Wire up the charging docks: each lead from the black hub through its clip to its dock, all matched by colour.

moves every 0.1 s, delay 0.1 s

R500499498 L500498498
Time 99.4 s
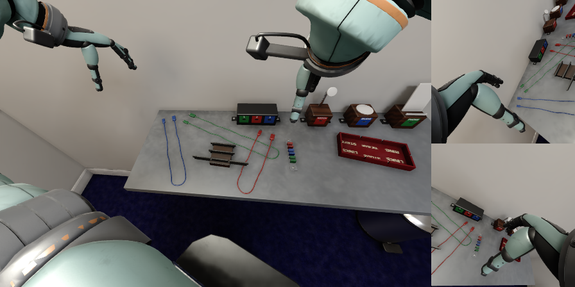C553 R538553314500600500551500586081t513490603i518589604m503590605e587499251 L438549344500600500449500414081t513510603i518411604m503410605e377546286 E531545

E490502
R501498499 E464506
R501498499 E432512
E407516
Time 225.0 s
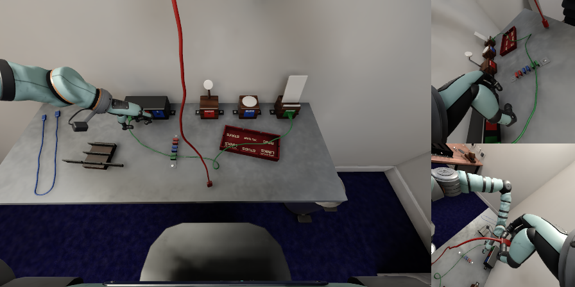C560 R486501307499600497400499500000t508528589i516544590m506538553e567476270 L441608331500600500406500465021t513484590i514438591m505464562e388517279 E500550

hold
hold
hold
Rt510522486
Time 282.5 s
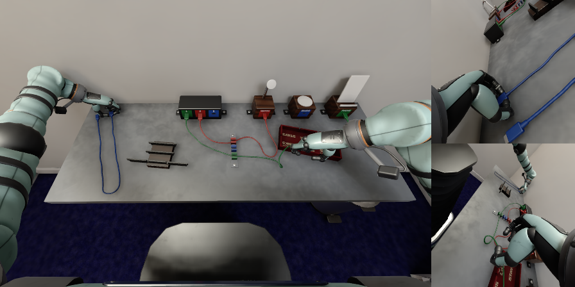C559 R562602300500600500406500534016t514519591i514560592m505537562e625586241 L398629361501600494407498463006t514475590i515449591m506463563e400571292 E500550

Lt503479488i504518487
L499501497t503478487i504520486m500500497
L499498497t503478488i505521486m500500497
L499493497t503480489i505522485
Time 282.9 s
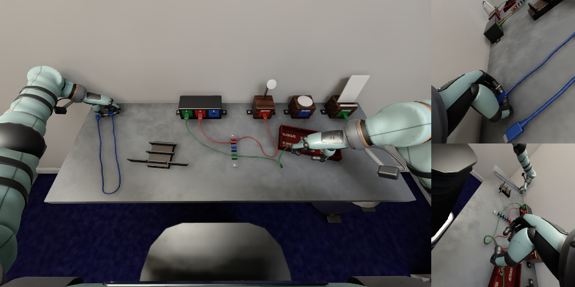C560 R562602300500600500406500534016t514519591i514560592m505537562e625586241 L398629361501600494407498463003t515471588i515449591m506463559e400571291 E500550

L499487497i505522484m500500497
L500483498t502481489i505522483
L501487498
Li506522482m500500498
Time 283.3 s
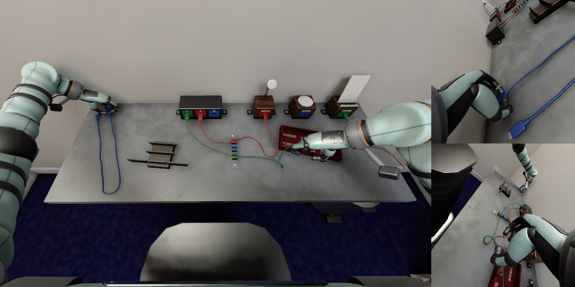C560 R562602300500600500406500534016t514519591i514560592m505537562e625586241 L397625360500600494407498463002t516471588i515449592m506463556e397570289 E500550

hold
hold
Lm500499498
hold
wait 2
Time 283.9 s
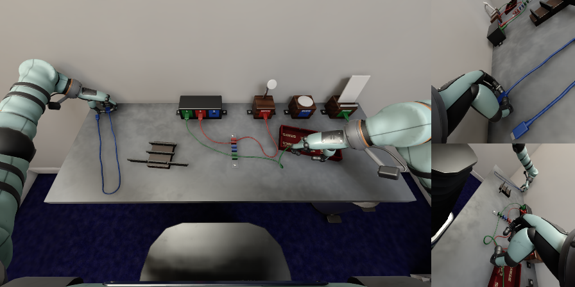C560 R562602300500600500406500534016t514519591i514560592m505537562e625586241 L398624360500600494407498463003t516471588i515449592m506462553e397570289 E500550

L497489491502500501500t501484492i505519485
L493478483504499501500t500487495i504517488
L490467476506498501500t500489496i504516489
L489459470506497502500t500491496i503515490e461486457
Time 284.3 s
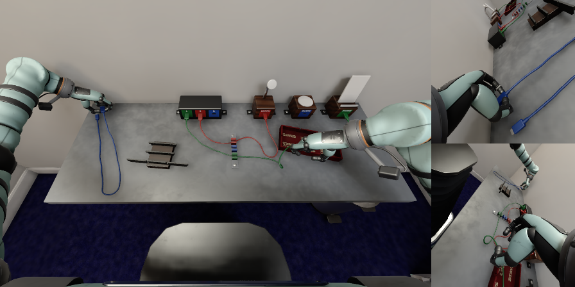C560 R562602300500600500406500534016t514519591i514560592m505537562e625586240 L395616355498600499408498462003t515472589i515449592m506462553e385571277 E500550

L489454466506497503500t500491496i503513491
L489451465507497502500t500491496
L489449466508497502500t500491497i502512492
L489448467507497503500t500492497
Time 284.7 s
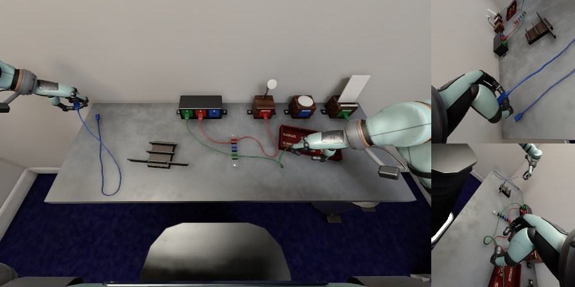C560 R562602300500600500406500534016t514519591i514560592m505537562e625586241 L390596341493599510410498457004t514473590i516450591m506462553e371559257 E500550

L491447469507497503500
L492445471508498503500i500511493
L494442474508498504500
L497439477508498505500t502492497e499478475
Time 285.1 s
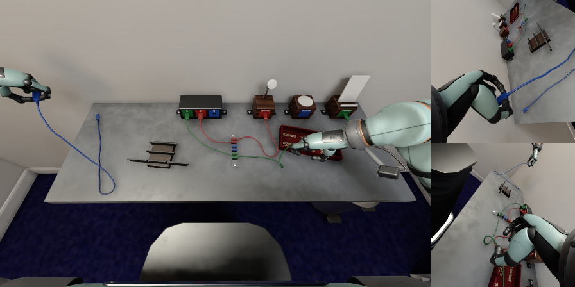C560 R562602300500600500406500534016t514519591i514560592m505537562e625586241 L386573329487597522412498453005t513473590i516450591m506462553e366541240 E500550

L500437480508499505500e499495484
L501436482508499504500e500494491
L501435483508498505500
L502436483508498505500
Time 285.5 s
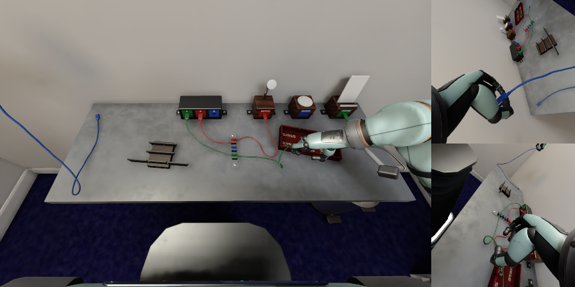C560 R562602300500600500406500534016t514519591i514560592m505537562e625586241 L385546322479592533413498451005t514474590i515450591m506462553e366538235 E500550

L502435483508498505500
L502435483508498505500
L503436483508498506500
L504438483507498506500
